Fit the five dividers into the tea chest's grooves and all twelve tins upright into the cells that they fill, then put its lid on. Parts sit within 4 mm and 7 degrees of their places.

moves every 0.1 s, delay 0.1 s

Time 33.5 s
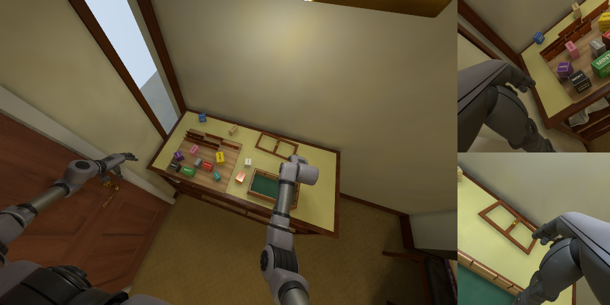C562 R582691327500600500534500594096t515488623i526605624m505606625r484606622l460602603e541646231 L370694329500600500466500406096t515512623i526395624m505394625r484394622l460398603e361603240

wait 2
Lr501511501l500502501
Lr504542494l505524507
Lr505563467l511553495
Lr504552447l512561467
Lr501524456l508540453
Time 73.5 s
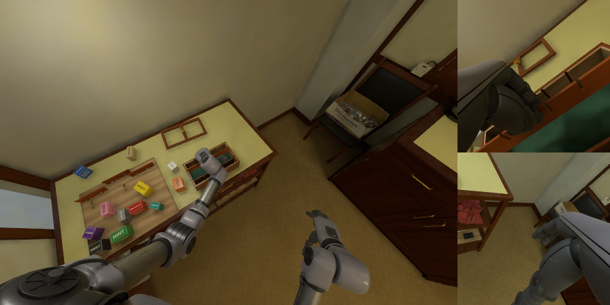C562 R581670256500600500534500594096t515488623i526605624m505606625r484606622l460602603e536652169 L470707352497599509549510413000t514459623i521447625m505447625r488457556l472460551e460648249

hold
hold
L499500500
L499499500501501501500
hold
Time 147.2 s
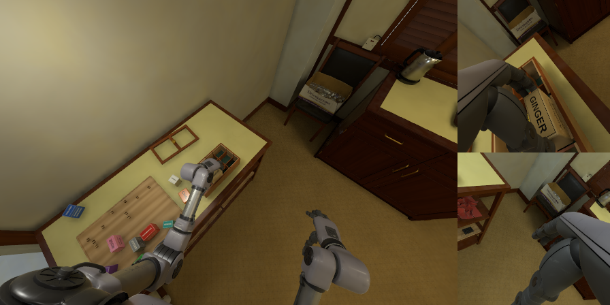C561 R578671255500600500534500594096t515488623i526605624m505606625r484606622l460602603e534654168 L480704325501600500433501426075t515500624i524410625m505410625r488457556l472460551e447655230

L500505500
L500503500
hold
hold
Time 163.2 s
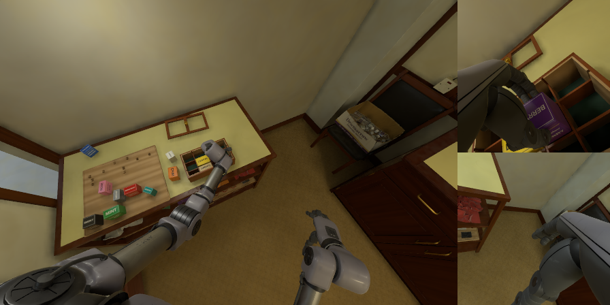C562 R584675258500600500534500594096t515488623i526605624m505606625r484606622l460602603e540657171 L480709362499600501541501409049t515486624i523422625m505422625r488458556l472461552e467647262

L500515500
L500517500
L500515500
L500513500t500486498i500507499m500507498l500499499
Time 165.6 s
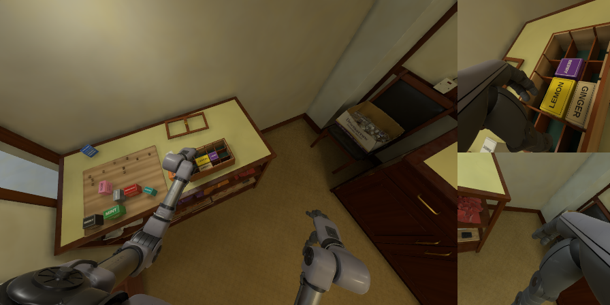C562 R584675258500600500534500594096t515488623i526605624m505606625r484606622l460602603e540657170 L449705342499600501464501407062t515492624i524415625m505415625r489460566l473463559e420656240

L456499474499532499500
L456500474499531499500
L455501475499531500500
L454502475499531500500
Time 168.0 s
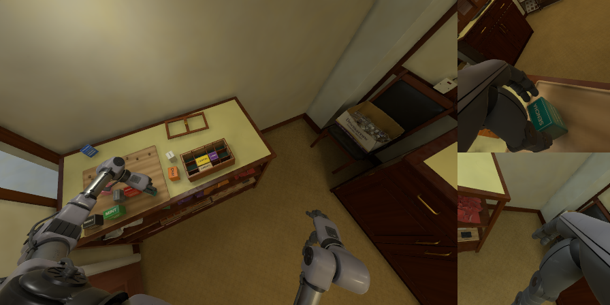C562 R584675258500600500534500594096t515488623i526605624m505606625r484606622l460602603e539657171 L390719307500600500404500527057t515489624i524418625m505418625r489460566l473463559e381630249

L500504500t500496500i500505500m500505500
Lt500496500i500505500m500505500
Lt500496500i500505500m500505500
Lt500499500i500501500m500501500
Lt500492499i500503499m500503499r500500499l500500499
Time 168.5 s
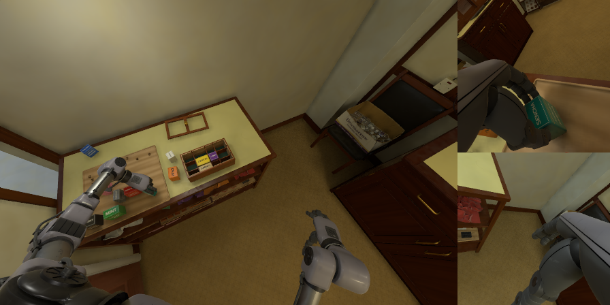C562 R584675258500600500534500594096t515488623i526605624m505606625r484606622l460602603e540657171 L390720307500600500404500527047t515486624i523424626m505424626r489460566l473463559e382632250

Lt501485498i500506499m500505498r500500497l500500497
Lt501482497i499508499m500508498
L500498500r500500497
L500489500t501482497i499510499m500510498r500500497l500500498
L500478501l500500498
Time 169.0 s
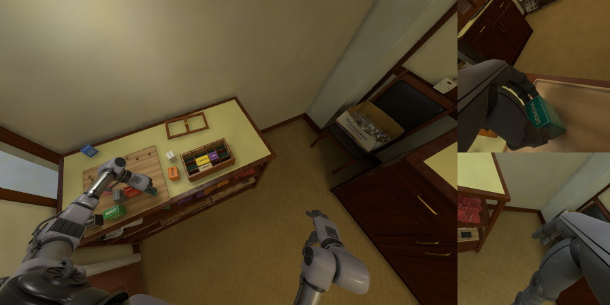C562 R584675258500600500534500594096t515488623i526605624m505606625r484606622l460602603e540657171 L391718307500600500404500527045t515484624i523424625m505424625r489460562l473463556e381630249

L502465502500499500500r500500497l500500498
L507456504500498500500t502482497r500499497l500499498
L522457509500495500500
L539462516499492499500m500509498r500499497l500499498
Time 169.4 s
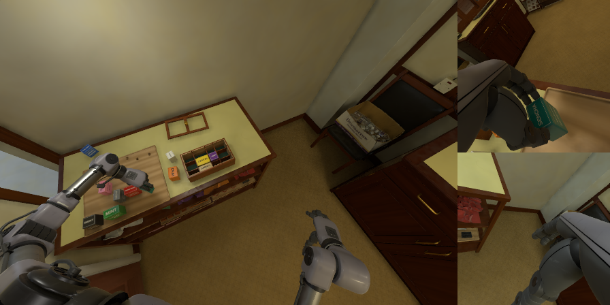C562 R583675258500600500534500594096t515488623i526605624m505606625r484606622l460602603e540657171 L392704309499600501403499525045t515484624i523424626m505424625r488459559l473462554e372620247

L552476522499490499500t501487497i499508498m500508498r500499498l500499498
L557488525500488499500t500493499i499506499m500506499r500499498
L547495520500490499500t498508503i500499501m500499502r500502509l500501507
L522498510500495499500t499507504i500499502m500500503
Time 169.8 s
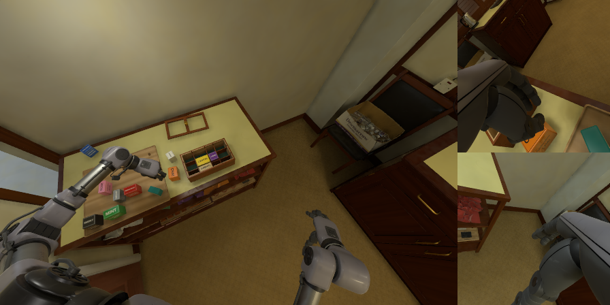C562 R584675258500600500534500594096t515488623i526605624m505606625r484606622l460602603e539657171 L416694319500600499400500509013t516465622i522437624m505437623r488459558l473461553e376624249

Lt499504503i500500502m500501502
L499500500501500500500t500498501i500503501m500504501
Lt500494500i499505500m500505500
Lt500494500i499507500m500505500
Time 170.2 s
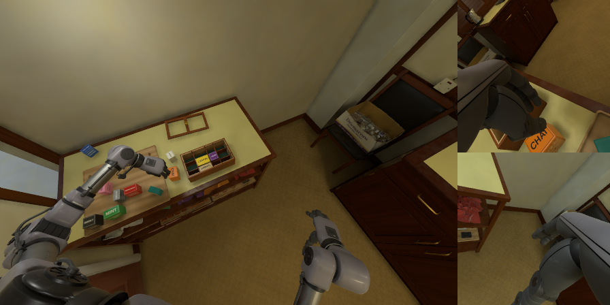C562 R584675258500600500534500594096t515488623i526605624m505606625r484606622l460602603e540657171 L418694320500600500400500508015t515468625i522437626m505438626r489460566l473462559e376625249

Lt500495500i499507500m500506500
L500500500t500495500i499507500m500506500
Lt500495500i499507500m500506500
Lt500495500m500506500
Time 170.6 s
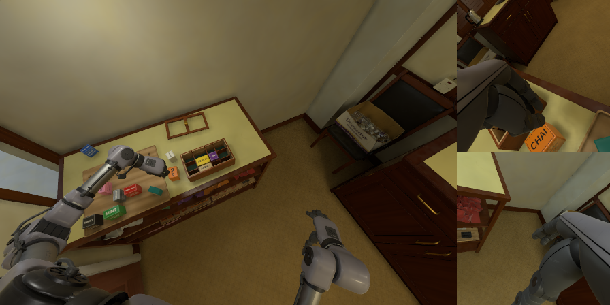C562 R584675258500600500534500594096t515488623i526605624m505606625r484606622l460602603e540657171 L418694320500600500400500508003t515463625i521445626m505444626r489460566l473462559e376625249

L498500500499497500500t500504500i500495499m500495500
L495502499497493500500t500509500i501492499m500490500
L491503497495488500500t500512499i501487499m500486499
L488505496493482500500t500512500i501486500m500488500
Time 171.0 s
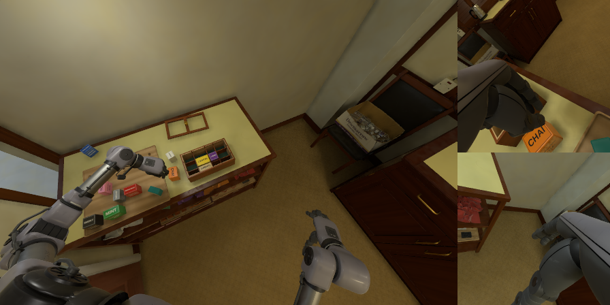C562 R584675258500600500534500594096t515488623i526605624m505606625r484606622l460602603e540657171 L416695319500600496400500498014t515468625i522440625m505438625r489460566l473462559e375623248

L484506495492477499500t500512500i501487500m500489500
L482506495491474497500t500512500i501488500m500489500
L481507495490473496500t500509500i501492500m500492500
L480508495490473496500m500495500
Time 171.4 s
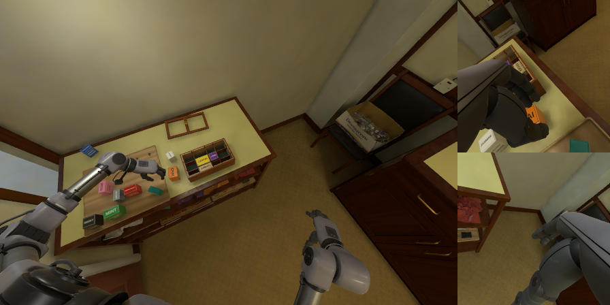C562 R584675258500600500534500594096t515488623i526605624m505606625r484606622l460602603e540657171 L409697317506599485406500466039t515480624i523426625m505426625r489460566l473462559e370618246

L480508494491473495500i500498500
L479509493492472494500
L479510493493472493500
L479511493493472492500
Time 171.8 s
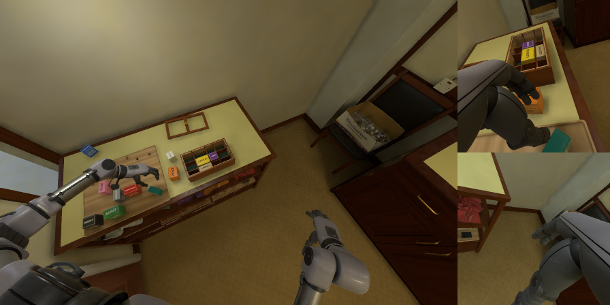C562 R584675258500600500534500594096t515488623i526605624m505606625r484606622l460602603e540657171 L400701313525594477432500427046t515484624i523423625m505423625r489460566l473462559e364608244

L480514493494473492500
L480519493495473491500
L482526493496477492500
L487531495498484495500
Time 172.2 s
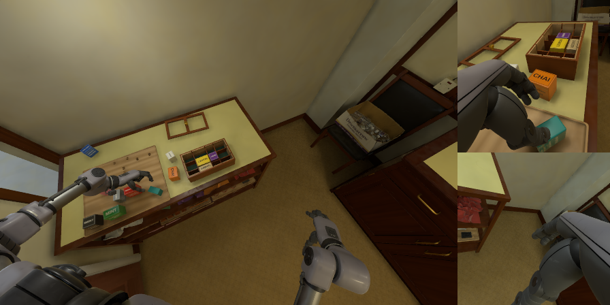C562 R583675258500600500534500594096t515488623i526605624m505606625r484606622l460602603e540657171 L392709310544588483465500406046t515484624i523423625m505423625r489460566l473462559e365611239

L494528498499491497500
L498521499
L500512500500499500500
L500505500
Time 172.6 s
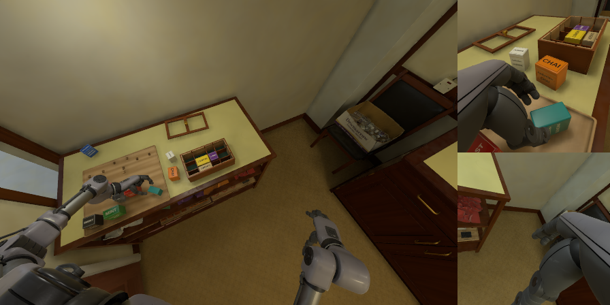C562 R584675258500600500534500594096t515488623i526605624m505606625r484606622l460602603e539657171 L391718310548586486473500404046t515484624i523423625m505423625r489460566l473462559e370620238

hold
L500500500
hold
L501501500
L502503501
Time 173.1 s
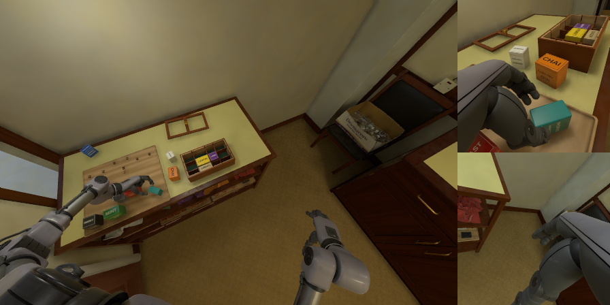C562 R584675258500600500534500594096t515488623i526605624m505606625r484606622l460602603e540657171 L391719310548587486473500404046t515484624i523423625m505423625r489460566l473462559e371622237

L504507500
L506510499
L507512499
L507513499
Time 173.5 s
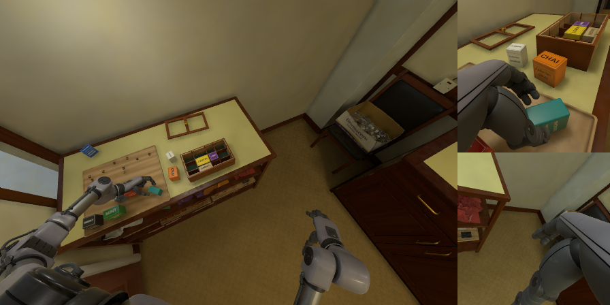C562 R584675258500600500534500594096t515488623i526605624m505606625r484606622l460602603e540657171 L393722310548587486473500404046t515484624i523423625m505423625r489460566l473462559e373625237

L507511499
L505509498
L503506499t500496500i500503500m500504500
L502504499t500494500i500505500m500505500
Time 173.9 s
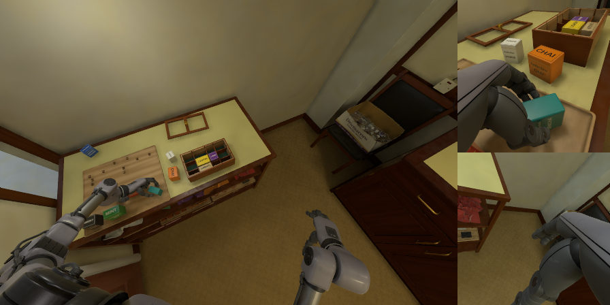C562 R584675258500600500534500594096t515488623i526605624m505606625r484606622l460602603e539657171 L396727309548587486473500404045t515483624i523423625m505424625r489460566l473462559e377630237

L501502500m500505500
L500501500t500495500i500505500m500505500
Lt500496500i500505500m500505500
Lt500496500i500505500m500505500
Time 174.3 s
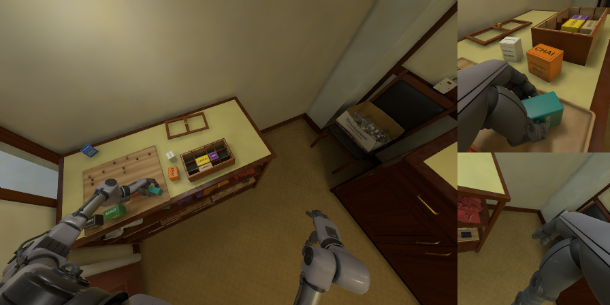C562 R584675258500600500534500594096t515488623i526605624m505606625r484606622l460602603e540657171 L396728309548587486473500404032t515477625i523430625m505430626r489460566l473462559e378630237

Lt500501500i500505500m500501500
Lt500495499i500502500m500502499
Lt501485496i500505498m500506497r500499498l500500498
Lt502476493i499508497m500510496r500500497
Lt502476493i499510497m500510496l500500497
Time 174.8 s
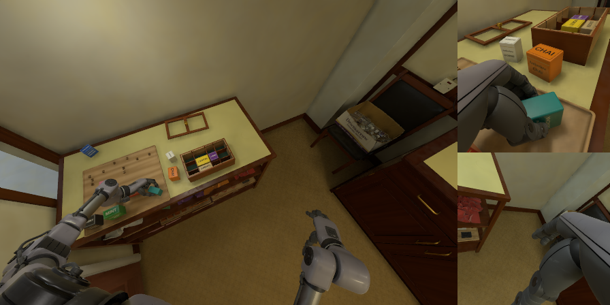C562 R584675258500600500534500594096t515488623i526605624m505606625r484606622l460602603e540657171 L396728309548587486473500404029t515475624i522431625m505431625r489460564l473462558e378630237

L500498500501500502500i499511497m500511496r500500497
L500494500502500506500t502478494r500500497l500500498
L500491499502500511500l500500498
L502489498503500515500r500500497l500500498
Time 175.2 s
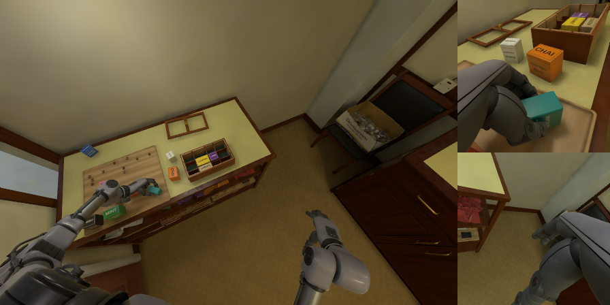C562 R583675258500600500534500594096t515488623i526605624m505606625r484606622l460602603e540657171 L395726309540591488473499404029t515475624i522431625m505431625r489460561l473462555e374627233

L504487499505500516500
L504488500506500516500r500499497l500499498
L503490501505500515500
L504492500505500516500
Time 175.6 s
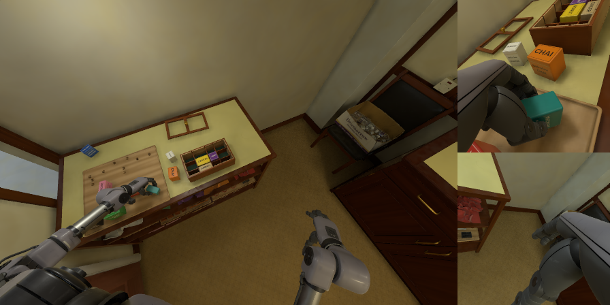C562 R584675258500600500534500594096t515488623i526605624m505606625r484606622l460602603e540657171 L396722309520598494473499404029t515475624i522431625m505431625r488459558l473462553e372625226

L503494500506500518500r500499499l500499498
L503495499507500520500
L503496499507500521500
L503498500507500522500r500499499l500499499
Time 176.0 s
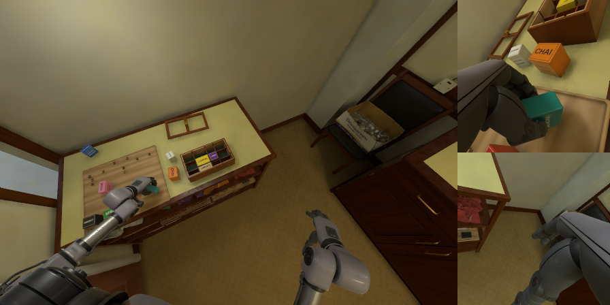C562 R584675258500600500534500594096t515488623i526605624m505606625r484606622l460602603e540657171 L396718309490599503473500404029t515475624i522431625m505431625r488458557l472461551e379632215

L503500500507500523500
L503501500507500524500
L502502499506500523500
L503503500506500523500
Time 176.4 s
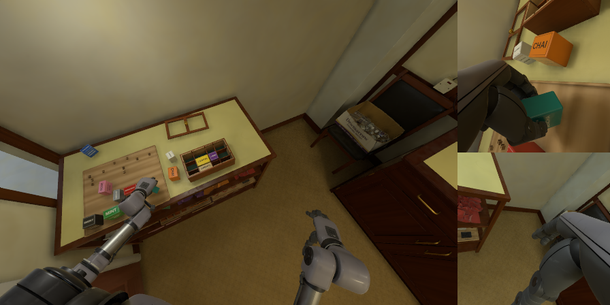C562 R584675258500600500534500594096t515488623i526605624m505606625r484606622l460602603e539657171 L396718309461591511473500404029t515475624i522431625m505431625r488457556l472460551e389640210

L502505500506500523500
L503506500507500523500
L502507500507501522500
L501508500506501521500
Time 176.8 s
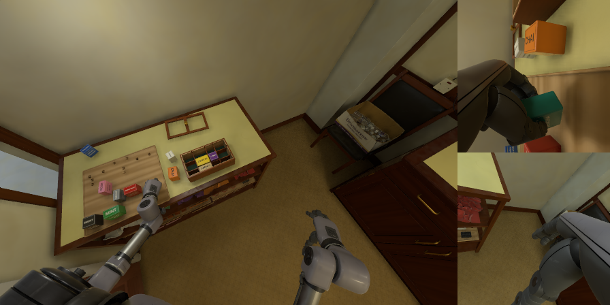C562 R584675258500600500534500594096t515488623i526605624m505606625r484606622l460602603e539657171 L396720309430569519473500404029t515475624i522431625m505431625r488457556l472460551e405649207

L502508500505500517500
L502508500504500513500
L500507500502501509500
L500504501501501506500
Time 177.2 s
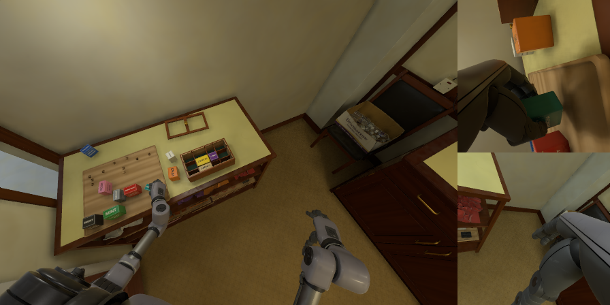C562 R584675258500600500534500594096t515488623i526605624m505606625r484606622l460602603e539657171 L396723309418553523473500404029t515475624i522431625m505431625r488457556l472460551e411652210

hold
hold
hold
L499506499
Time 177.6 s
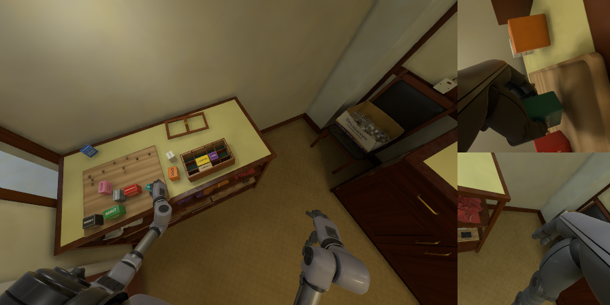C562 R584675258500600500534500594096t515488623i526605624m505606625r484606622l460602603e540657171 L396723310417550524473500404029t515475624i522431625m505431625r488457556l472460551e412653211

L499511499500501500500
L499510500
L499505500500501500500t502483495i499508498m500508497
Lt501494499i500503499m500503499
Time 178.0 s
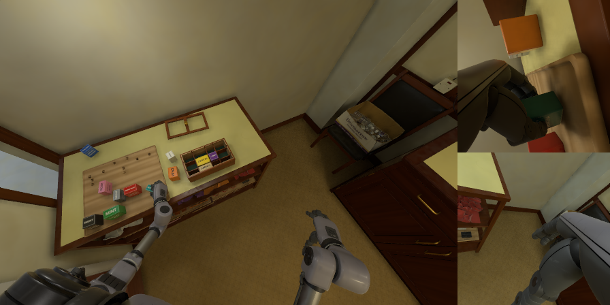C562 R584675258500600500534500594096t515488623i526605624m505606625r484606622l460602603e540657171 L396727310417550525471500404029t515475624i522431625m505431625r488457556l472460551e413653212

Lt500501500i500499500m500499500
L500500500
Lt500501500i500499500m500499500
Li500499500m500499500
Lt500502500i500497500m500497500
Lt500507500i501494500m500494500r500501503l500501502
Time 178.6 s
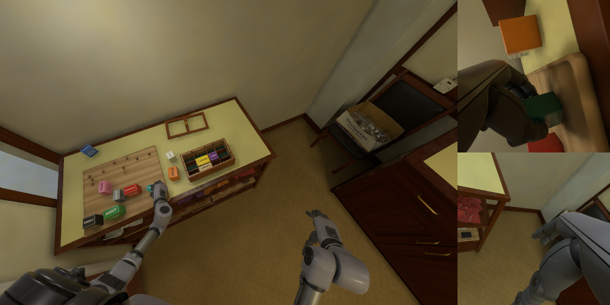C562 R584675258500600500534500594096t515488623i526605624m505606625r484606622l460602603e540657171 L396727310417550525471500404034t515478624i523429625m505429625r488457556l472460551e413653212

Lt500508500i501494500m500494500r500502506l500501504
Lt500505500r500502508l500501504
Lm500498500l500501505
Lr500500504l500501504
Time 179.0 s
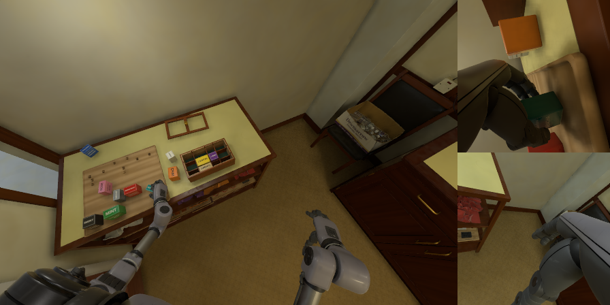C562 R584675258500600500534500594096t515488623i526605624m505606625r484606622l460602603e540657171 L396727310417550525471500404046t515484624i523423625m505423625r489460562l473461554e413653212

Ll500501504
Lr500500502
hold
hold
L504498499
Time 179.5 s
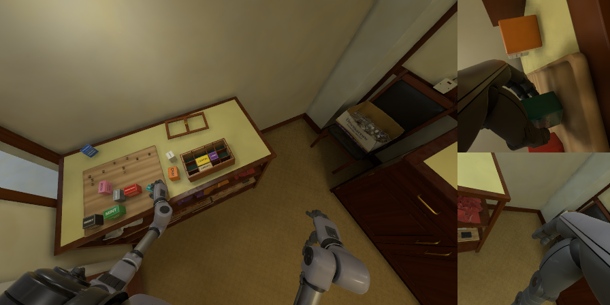C562 R584675258500600500534500594096t515488623i526605624m505606625r484606622l460602603e540657171 L396727310417550525471500404047t515484624i523423625m505422625r489460566l473462559e413653212

L508495498
L512493496
L514492496
L514492496
